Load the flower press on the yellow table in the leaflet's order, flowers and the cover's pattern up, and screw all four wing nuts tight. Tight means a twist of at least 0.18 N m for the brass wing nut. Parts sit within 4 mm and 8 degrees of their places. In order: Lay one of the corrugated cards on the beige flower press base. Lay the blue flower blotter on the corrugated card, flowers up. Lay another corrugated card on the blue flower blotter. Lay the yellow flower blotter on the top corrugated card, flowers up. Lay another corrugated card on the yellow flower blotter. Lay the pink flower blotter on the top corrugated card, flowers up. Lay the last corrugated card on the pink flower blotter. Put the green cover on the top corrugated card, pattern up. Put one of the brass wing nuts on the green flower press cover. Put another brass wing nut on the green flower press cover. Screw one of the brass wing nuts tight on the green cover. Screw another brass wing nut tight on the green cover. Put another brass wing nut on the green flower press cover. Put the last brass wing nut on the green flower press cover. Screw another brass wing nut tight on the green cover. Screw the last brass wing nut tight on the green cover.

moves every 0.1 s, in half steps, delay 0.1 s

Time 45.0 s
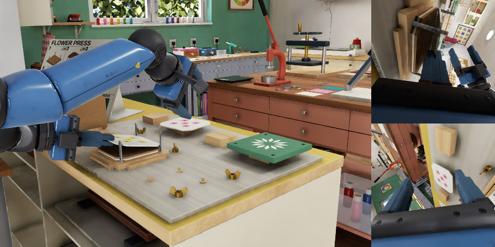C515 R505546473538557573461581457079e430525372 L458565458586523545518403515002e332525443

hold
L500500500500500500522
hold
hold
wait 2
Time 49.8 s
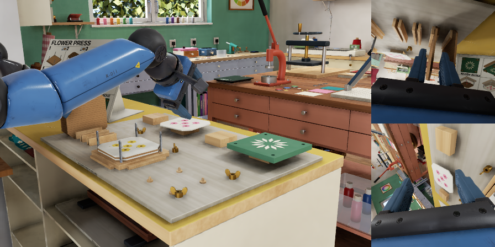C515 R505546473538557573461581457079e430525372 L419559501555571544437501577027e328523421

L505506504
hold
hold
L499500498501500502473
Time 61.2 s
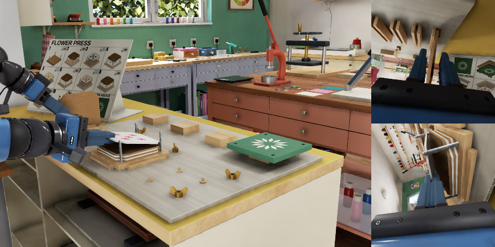C515 R457564458564523573482597486002e415525339 L414561510555571544438500578026e334523420

hold
hold
hold
R499500498 L500498500
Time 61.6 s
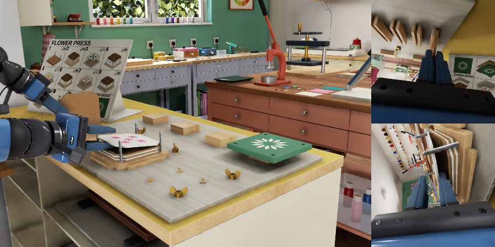C515 R457564458564523573482597486024e415525339 L414561510555571544438500578007e334524420

R488500490 L500484500
R475498479 L500464500
R461498468 L499440498
R454496459 L499422498
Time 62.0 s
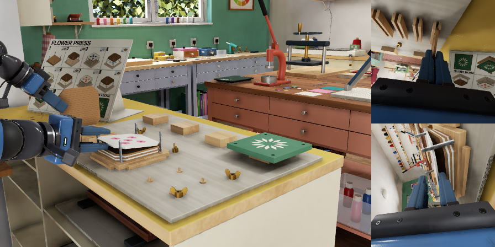C515 R453564455564523573482597486024e416525337 L414556510555571544438500578007e334524421

R468486451495500503500 L501418497495498498500
R496474450489500506500 L503426494487498493500
R536462461485500506500 L508452489480498488500
R568456471483500507521 L513476486473496483500
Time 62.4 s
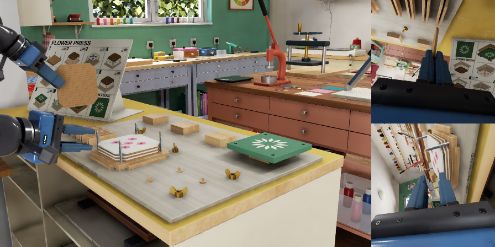C515 R451558444563530571479595478024e418521325 L415539508558571539437510577007e338525425

R586464480485500506500 L512490485470496482500
R594476490489500506540 L510496484470496482500
R597488497491500505534 L511498483470496482500
R602498501493498504524 L515498481467496481500
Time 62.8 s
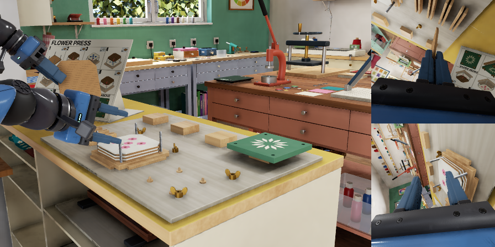C515 R469553441562539569475592471054e407521325 L417537505566570527437533570007e340525426

R606506504497498504500 L519500476467496481500
R606510504499500503500 L522502473470496482500
R605512502501500502500 L527502466470496482500
R604514500501500502500 L531502459469494480500
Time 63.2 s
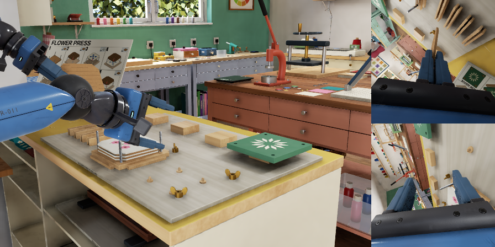C515 R492554442560541568473591469070e403524340 L422537500575565513441557557007e341526426

R604514500504500503500 L536504452469494480500
R601514499506500503500 L540506447470496482500
R600516497508498503500 L546508442469496480500
R597516497507498501500 L553510437469496480500
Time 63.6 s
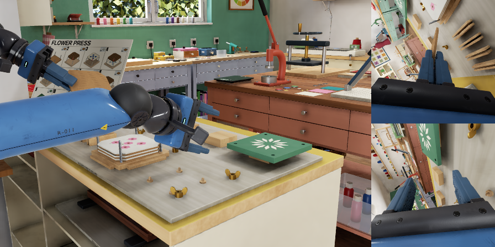C515 R515557441559539570471592473070e413527354 L430538489583555502449576539007e338525424

R581512496507500501500 L555512433469496480500
R557508497 L555514433469496480500
R529504499503500501500 L553514434469496480500
R507500501 L549514438469496480500
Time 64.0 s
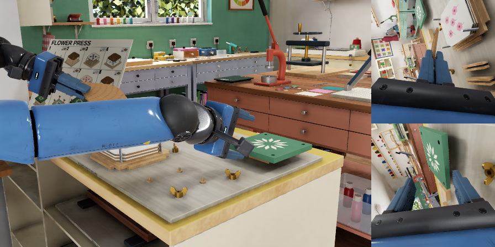C515 R531560441558536573471593477070e426526361 L443541474591542493460590517007e332524423

L545518443469496480500
L541522449469496480500
L537526458472496481500
L531532468476496483500
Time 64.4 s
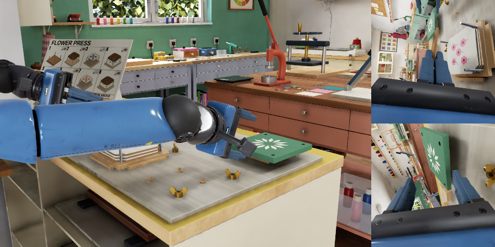C515 R531560441558536573471593477070e427526362 L452546462596525488474596494007e328524427

L518528482484498490500
L506520495494498497500
L500510500
hold
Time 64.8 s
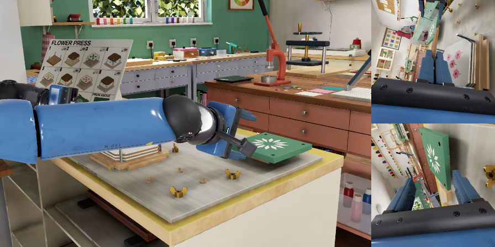C515 R531560441558536573471593477070e427526362 L456551459598518488480597484007e329524430

hold
R505506506 L500506500
R511512512 L500514500
R520518521497500499500 L501522502
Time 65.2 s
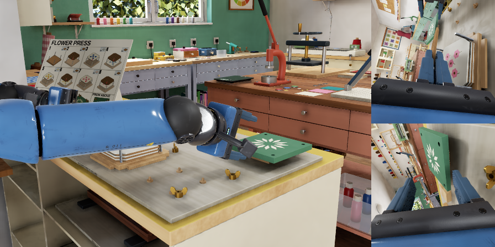C515 R532561442558536573471593477070e427526362 L456552459598518488480597484007e329524430

R526522529 L499530503501500497500
R525520530 L501534502
R521516527 L503532501500500500500
R516510521 L501524502
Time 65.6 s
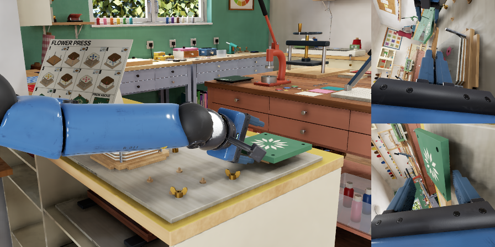C515 R538565448558537572471593476070e436524367 L456560459598517488481597484007e331525431

R511506512 L501514502
R505502504 L500506500
hold
hold
